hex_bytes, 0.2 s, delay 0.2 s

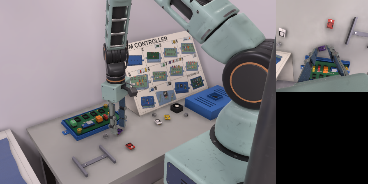R -80 561 846, 0 100 1, -49 1 -87, 43. Base. Camera 598, -1 45 89, 100 1 0

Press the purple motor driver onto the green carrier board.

803801813800800800B08800800800
